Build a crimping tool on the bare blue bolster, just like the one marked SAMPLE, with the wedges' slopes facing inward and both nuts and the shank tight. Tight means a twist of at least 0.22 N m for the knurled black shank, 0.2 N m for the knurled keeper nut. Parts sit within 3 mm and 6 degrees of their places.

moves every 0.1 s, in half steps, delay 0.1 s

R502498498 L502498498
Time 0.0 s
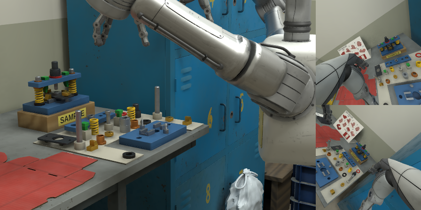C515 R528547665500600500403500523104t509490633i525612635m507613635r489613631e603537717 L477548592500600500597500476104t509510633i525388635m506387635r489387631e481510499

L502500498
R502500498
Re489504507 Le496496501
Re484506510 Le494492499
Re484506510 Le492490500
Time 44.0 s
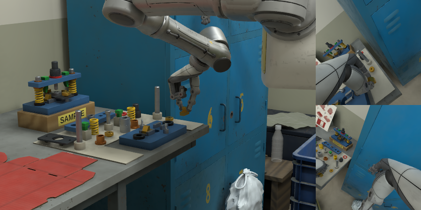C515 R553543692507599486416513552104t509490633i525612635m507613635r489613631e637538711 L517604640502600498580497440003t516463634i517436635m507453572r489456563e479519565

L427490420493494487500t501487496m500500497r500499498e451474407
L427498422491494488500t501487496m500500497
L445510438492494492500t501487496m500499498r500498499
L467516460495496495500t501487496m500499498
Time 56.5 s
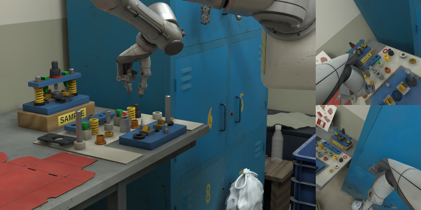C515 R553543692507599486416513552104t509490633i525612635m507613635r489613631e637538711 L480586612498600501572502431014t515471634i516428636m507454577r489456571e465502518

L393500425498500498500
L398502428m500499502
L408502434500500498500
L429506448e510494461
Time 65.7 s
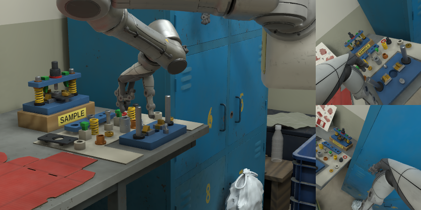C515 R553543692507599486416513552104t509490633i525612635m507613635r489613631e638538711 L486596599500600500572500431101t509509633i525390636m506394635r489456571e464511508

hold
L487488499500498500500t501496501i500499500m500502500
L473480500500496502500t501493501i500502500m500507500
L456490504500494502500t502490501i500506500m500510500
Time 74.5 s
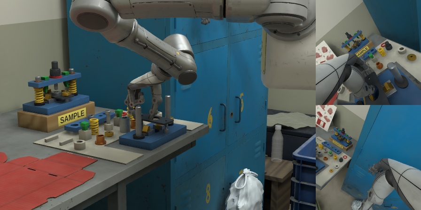C515 R553543692507599486416513552104t509490633i525612635m507613635r489613631e637538711 L489606619494600503583507445031t515473634i525427635m507426635r489453560e467520536

L500506500500500492500t500474492
L498510500500500490500t500474492
L498512498t500473492
L502514498t500473492
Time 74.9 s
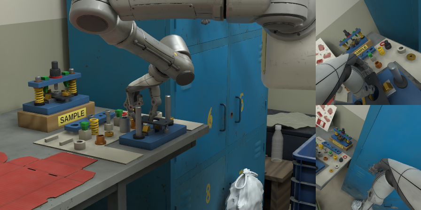C515 R553543692507599486416513552104t509490633i525612635m507613635r489613631e637538711 L489608619499600503583502445031t515473634i525427635m507426635r489453560e466522535

L503518497t500473492
L502514498t500473491
Lt500473491
L502498498t500473491
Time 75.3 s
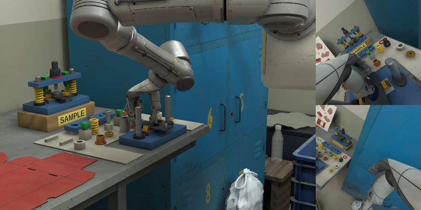C515 R553543692507599486416513552104t509490633i525612635m507613635r489613631e637538711 L489611619499600503583502445031t515473634i525427635m507426635r489453560e467525535

Lt500473491
Lt500473491
L502498498t500486497i500507499m500506499
L502500498t500501500i500501500m500501500
Li500499500m500499500
L502500498
Lt500499500i500499500m500499500
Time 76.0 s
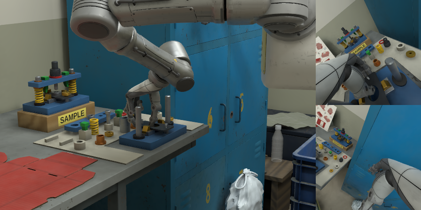C515 R553543692507599486416513552104t509490633i525612635m507613635r489613631e637538711 L489611619499600503583503445034t514476634i526426636m507426635r489453560e467525535

Lt500501500i500499500m500499500
L502488498t499504500i500495500m500495500
L502470498t499505500i500494500m500494500r500502505e499470506
L491454498500490500500m500496500
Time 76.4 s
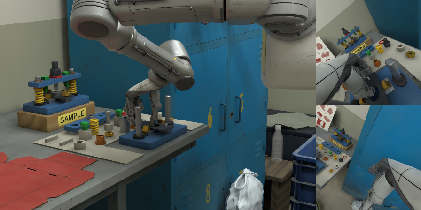C515 R553543692507599486416513552104t509490633i525612635m507613635r489613631e637538711 L489610619499600503583502445040t514478634i526422636m507422635r489453561e467524535

L474440495500474500500t500501500r500501506
L453456492498452498500t501494500i500505500m500505500r500502507
L432498489498432498500e505508523
L421530487498422498500t501495500i500505500e507532533
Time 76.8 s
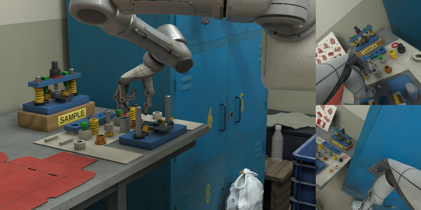C515 R553543692507599486416513552104t509490633i525612635m507613635r489613631e637538711 L479602618500600502597501476037t514476634i526423636m507423635r489457570e467518536

Re504498499 L421542487496422499500t500493499i500503499m500503499e512544534
L436540490496434499500t500500501i500501500m500501500e511544532
L455534492498452500500t500498500i500502500m500502500e510536526
L476526493498472502500t500502500i500499500m500500501
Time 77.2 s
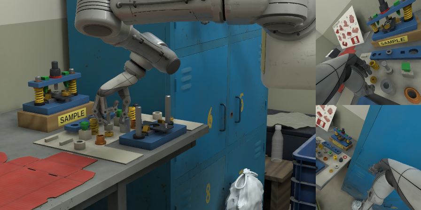C515 R553543692507599486416514552104t509490633i525612635m507613635r489613631e638537711 L466609616501600500598499520032t515473634i526425635m507425635r489457571e468524541

hold
L500500498500498502500i500499500m500499500
hold
hold
hold
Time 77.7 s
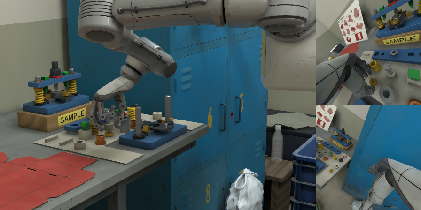C515 R553543692507599486416513552104t509490633i525612635m507613635r489613631e637538711 L464612616500600500596500528033t515474634i526425635m507425635r489457571e469528543

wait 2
L502510498
L500520498
L500522498
L502518498
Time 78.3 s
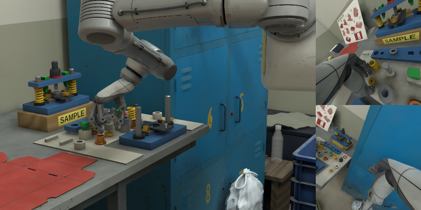C515 R553543692507599486416513552104t509490633i525612635m507613635r489613631e637538711 L463615616500600500596500528033t515474634i526425635m507425635r489457571e469530543

hold
hold
hold
Lt500497500i500503500m500503500
Lt501496500i500505500m500505500
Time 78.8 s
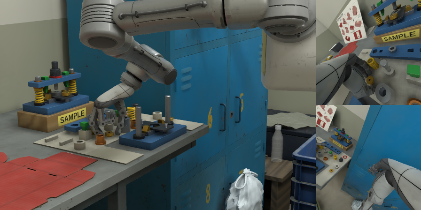C515 R553543692507599486416513552104t509490633i525612635m507613635r489613631e637538711 L464617616500600500596500528032t515474634i526425635m507425635r489457571e470531543

Lt501496500m500505500
Lt501496500i500505500m500505500
Li500505500m500505500
Lt500497500i500505500m500505500
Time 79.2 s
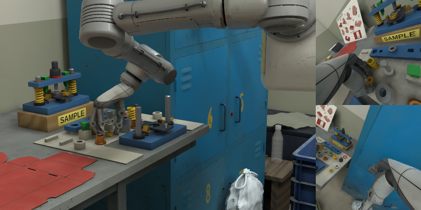C515 R553543692507599486416513552104t509490633i525612635m507613635r489613631e637538711 L464617616500600500596500528023t515469634i526430635m507431635r489457571e470531543

Lt500502500i500503500m500500499
L502500498t500495499m500502499
Lt501488497i499503499m500504498r500500497
Lt501486496i499504498m500506498
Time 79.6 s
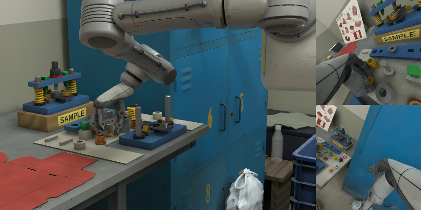C515 R553543692507599486416513552104t509490633i525612635m507613635r489613631e637538711 L464617616500600500596500528020t515469634i526434636m507433635r489457571e470532543

L502494498t501490497i499503498m500504498r500500497
L502486498t501491498i499505498m500506498r500500497
L506470499t501491498r500500497
L516454500500504500500t501490498i499506499r500500497e498470502
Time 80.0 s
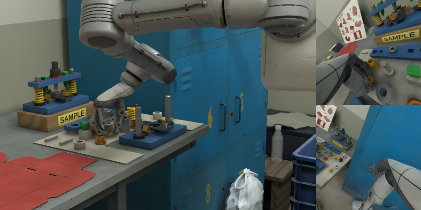C515 R553543692507599486416513552104t509490633i525612635m507613635r489613631e637538711 L464615616500600500596500528018t516468634i526433635m507433635r489457567e469530543

L538444504500514500500t501489498m499506498r500499497e499462504
L565444508500524500500t501489497r500499497e500460510
L583452512500530500500t501488497r500499497e504470518
Re498502502 L589460513500532500500t501487496i499507498m500507497r500499498e507474521
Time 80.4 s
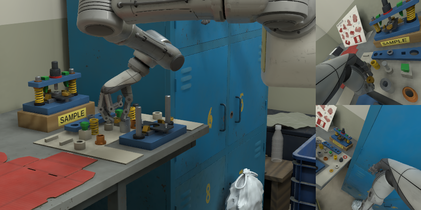C515 R553543692507599486416514552104t509490633i525612635m507613635r489613631e638537711 L474604617500600500599500515018t516468634i526433636m506434635r489456563e469522544

L574480512500528500500t501486496
L548512506500518498500t501486496r500498499
L523520503500510498500t501487496
L510514498t501487496
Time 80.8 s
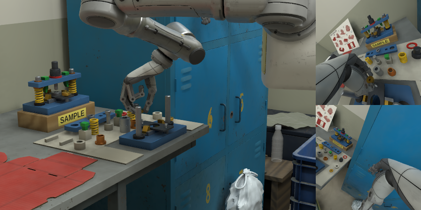C515 R553543692507599486416513552104t509490633i525612635m507613635r489613631e638537711 L487602620500600500600500498018t516467634i526433636m507434635r489454561e470522547

Lt501487496
Lt501487496
Lt501487496
Lt501487496
Lt501487496
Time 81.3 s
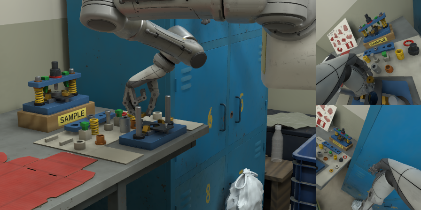C515 R553543692507599486416513552104t509490633i525612635m507613635r489613631e638537711 L488603620500600500600500497018t516467634i526433636m507434635r489453561e470522547

Lt501487496
Lt500487496
Lt500487497
Lt500487497
L502502498498500500500t500487496
L502508500494500501500t500486496
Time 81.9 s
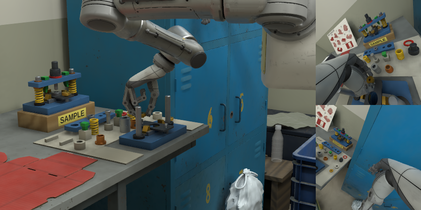C515 R553543692507599486416513552104t509490633i525612635m507613635r489613631e638537711 L488603620500600500600500497018t516468634i526433636m507434635r489453561e470522548

L502514500494500501500t500486496
L502516500t500487496
L502514498t500487496
Lt500487496
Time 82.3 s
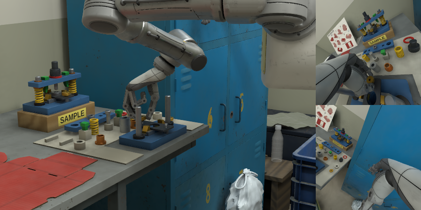C515 R553543692507599486416513552104t509490633i525612635m507613635r489613631e638537711 L488607620499600496600500497018t516467634i526433636m507434635r489453561e471525549

Lt500486497
Lt500486497
Lt500486497
L502500498500524500500t500486496
L502500498500566500500t500486496e484470463
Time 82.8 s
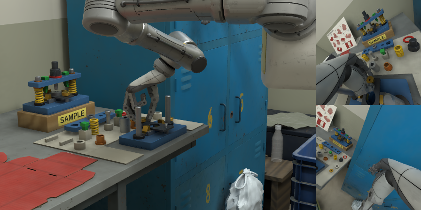C515 R553543692507599486416513552104t509490633i525612635m507613635r489613631e638537711 L488607620499600497600500497018t516468634i526434635m507434635r489453561e471525549

L502500498500596500500t500486496e476456438
L502498498502608500500t500486496
L502500498502610498500t500486496e479462416
L502500498502610498500t500486496
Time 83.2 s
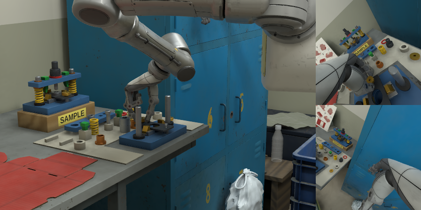C515 R553543692507599486416513552104t509490633i525612635m507613635r489613631e638537711 L488607620497600497573500432018t516468634i526434635m507434635r489453561e466515533

L502500498502608500500t500486496e491460443
L502500498502608500500t500486496
L502500498502608498500t500486496
L502500498502608498500t500486496
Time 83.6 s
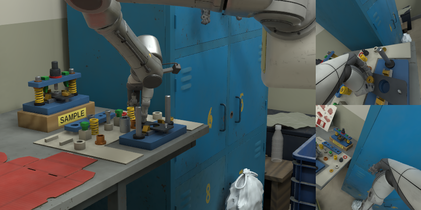C515 R553543692507599486416513552104t509490633i525612635m507613635r489613631e638537711 L488607620496600499512500401018t515468634i525434635m507435635r489453561e465507527

L502500498502608498500t500486496
L500498498500608498500t500485496m500505498e527466586
L500498498500608498500t500485496
L502500498498610498500t500485496
